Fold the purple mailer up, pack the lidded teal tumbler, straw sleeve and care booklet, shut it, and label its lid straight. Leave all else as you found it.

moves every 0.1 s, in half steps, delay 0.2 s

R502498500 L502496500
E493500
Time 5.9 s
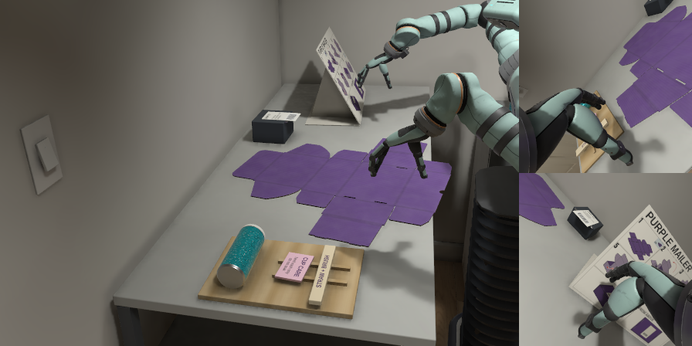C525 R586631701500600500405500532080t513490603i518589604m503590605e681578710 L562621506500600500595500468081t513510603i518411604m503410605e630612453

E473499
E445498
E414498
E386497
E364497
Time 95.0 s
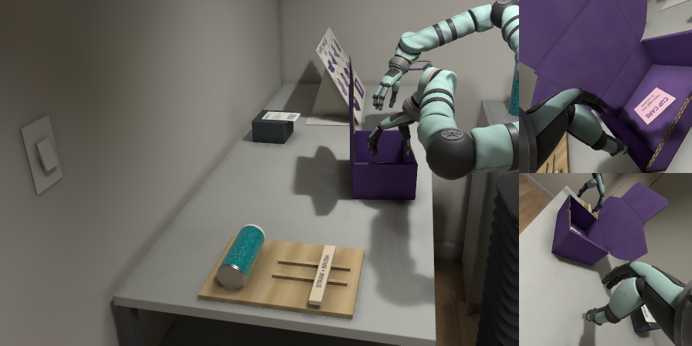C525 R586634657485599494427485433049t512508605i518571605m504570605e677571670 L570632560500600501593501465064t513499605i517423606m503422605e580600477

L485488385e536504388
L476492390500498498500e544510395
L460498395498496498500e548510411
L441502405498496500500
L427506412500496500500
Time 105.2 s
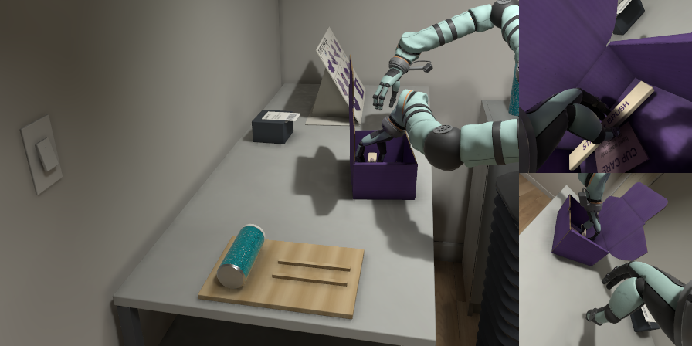C525 R586634657485599494427485433049t512508605i518571605m504570605e677571670 L564656592500600500597500476020t513477605i518445605m503444605e588610511

L502506498
L502502498
L502498498
hold
hold
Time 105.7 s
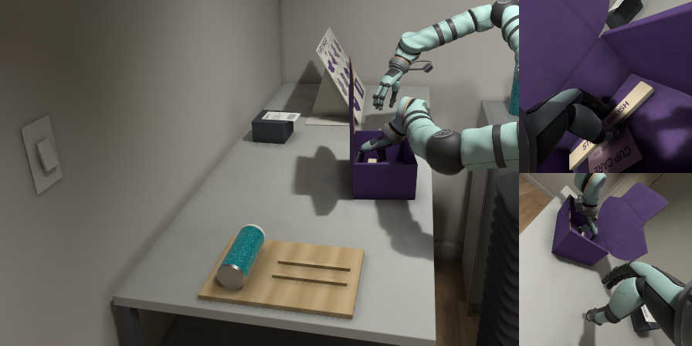C525 R586634657485599494427485433049t512508605i518571605m504570605e677571670 L564660592500600500597500476020t513477605i518445605m503444605e588612511

Lt500495499i500503499m500502499
Lt500499500i500500501m500501500
Lt500501500i500499500m500499500
Lt500502500i500499500m500498500
Lt500503500i500498500m500497500
Lt500503500i500497500m500497500
Lt500509500i500492500m500492500
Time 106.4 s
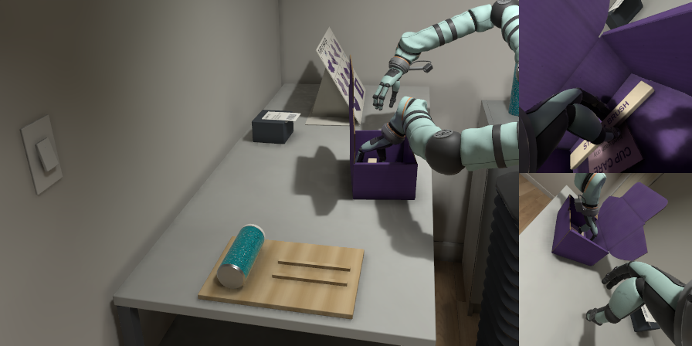C525 R586634657485599494427485433049t512508605i518571605m504570605e677571670 L564660592500600500597500476023t513479605i518443606m503443606e588612511

Lt500516499i500487500m500488500
Lt500523498i500483500m500484500
Lt500522498i500482500m500484500
Lt500513500m501482499
Lt499504500m501485498
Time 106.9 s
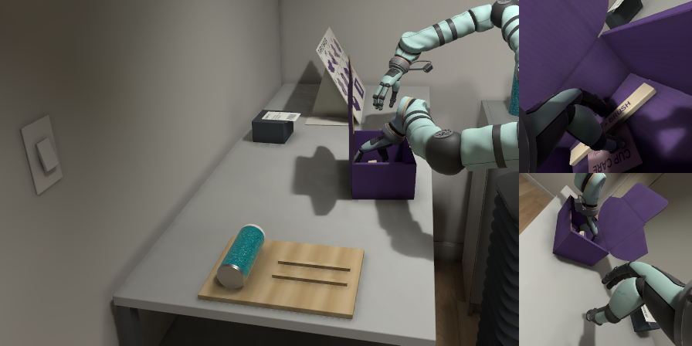C525 R586634657485599494427485433049t512508605i518571605m504570605e677571670 L564660592500600500597500476057t513497604i518427606m503428606e588613511

Lm501489498
Lt500498500m500494498
L502492498
L502486498m499500500
L508466497m500502500
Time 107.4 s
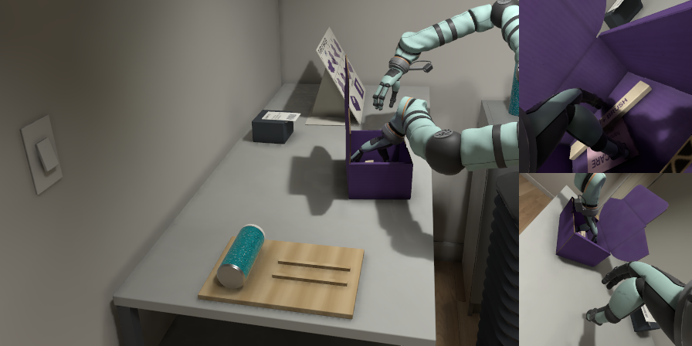C525 R586634657485599494427485433049t512508605i518571605m504570605e677571670 L564659592500600500597500476077t513504604i518418606m504411604e588613511

L516440497m500503501
L521418490m500506501e488456497
L526406481
L522414460500502502500m500504501
L511440429
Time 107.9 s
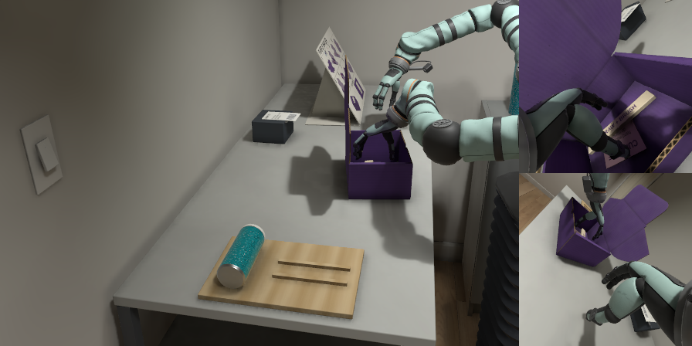C525 R586634657485599494427485433049t512508605i518571605m504570605e677571670 L567645591499600500597501476075t513504604i518418606m504415605e586606510

L503464401500500502500
L497478384500500504500
L494484376500500504500
L494488376500500504500
L494488376e509502381
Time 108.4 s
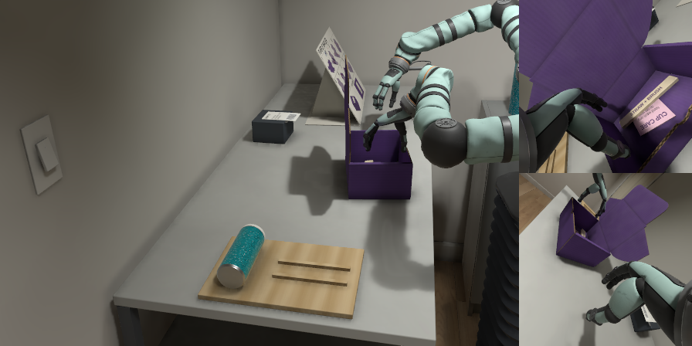C525 R586634657485599494427485433049t512508605i518571605m504570605e677571670 L569633567496600502597505475074t513504604i518418606m504417605e580599490

L496486376498498504500e519504380
L491488380499498506500
L479490387500500504500
L457494402501500506500
L430498420501500510500
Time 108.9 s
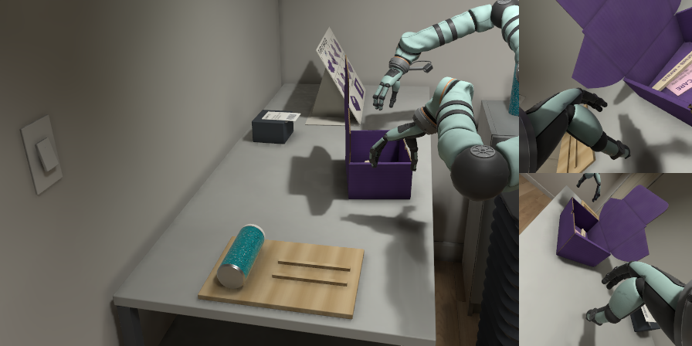C525 R586634657485599494427485433049t512508605i518571605m504570605e677571670 L566630535491600503596510476074t513504604i518418606m504417605e583599457

L410500436501500512500
L398502443501500514500
L392504446503500514500
L392504446503502514500
L394504446503502514500
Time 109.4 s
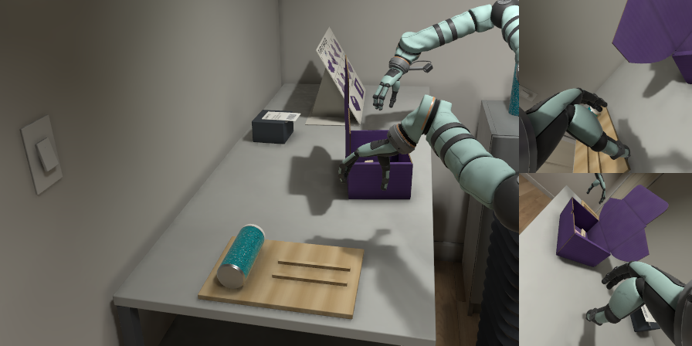C525 R586634657485599494427485433049t512508605i518571605m504570605e677571670 L543630515482598505595519475074t513504604i518418606m504417605e594603437

L394504446503500516500
L395504448503500516500
L395504448505500516500
L395504448505500516500
L395508448503500514500
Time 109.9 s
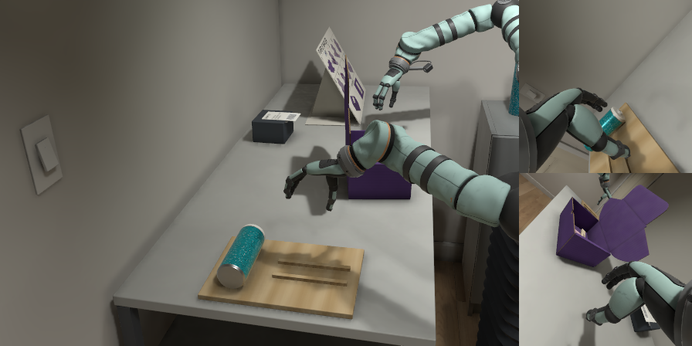C525 R586634657485599494427485433049t512508605i518571605m504570605e677571670 L512632501470595508592531475074t513504604i518418606m504417605e596607435

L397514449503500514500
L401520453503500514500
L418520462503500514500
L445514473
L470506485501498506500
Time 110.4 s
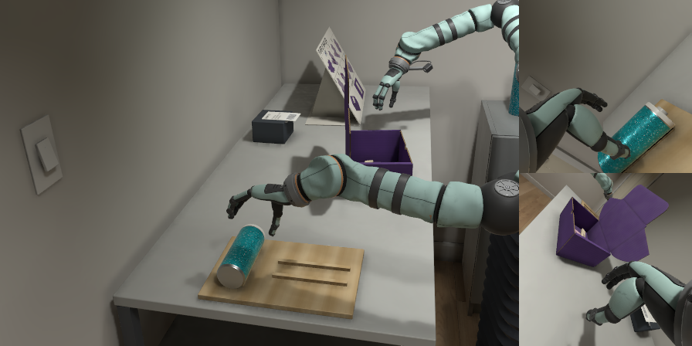C525 R586634657485599494427485433049t512508605i518571605m504570605e677571670 L483636487459591512587542475074t513504604i518418606m504417605e590609446

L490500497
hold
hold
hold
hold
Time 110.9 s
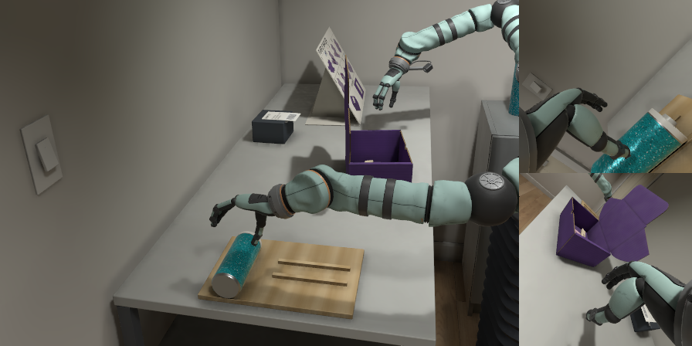C525 R586634657485599494427485433049t512508605i518571605m504570605e677571670 L477638484456589512586546476074t513504604i518418606m504417605e587609453

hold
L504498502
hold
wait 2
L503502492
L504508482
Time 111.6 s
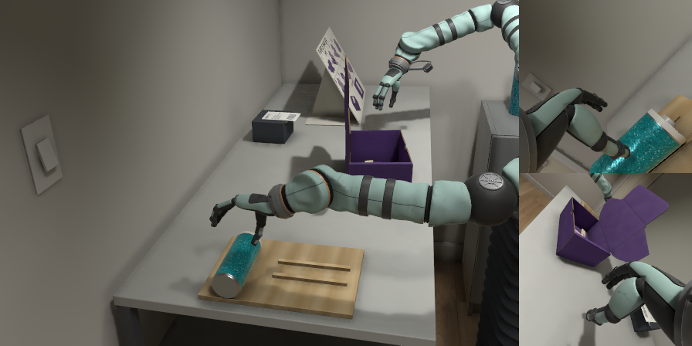C525 R586634657485599494427485433049t512508605i518571605m504570605e677571670 L477638484456589512586546476074t513504604i518418606m504417605e587609453

L504520474
L501530472502498498500
L502534482
L503534492500500500500
L504534496
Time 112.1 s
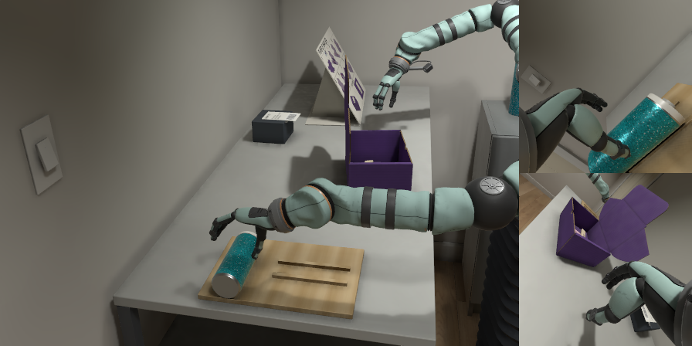C525 R586634657485599494427485433049t512508605i518571605m504570605e677571670 L476644479456589512586545477074t513504604i518418606m504417605e587611453

L504530500
L504522500
L504512500
L504504500
hold
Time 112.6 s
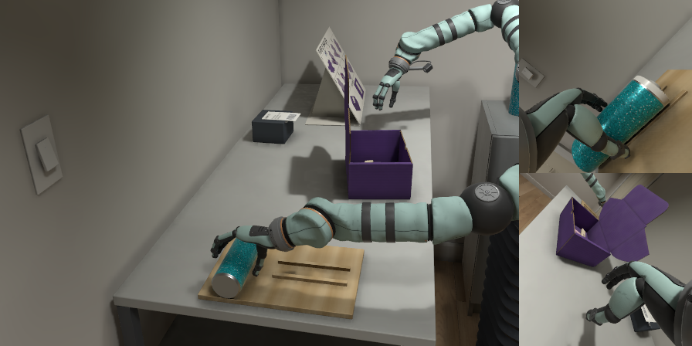C525 R586634657485599494427485433049t512508605i518571605m504570605e677571670 L476653479456589512586545477074t513504604i518418606m504417605e587615455

hold
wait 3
L506494499
hold
L506496497
hold
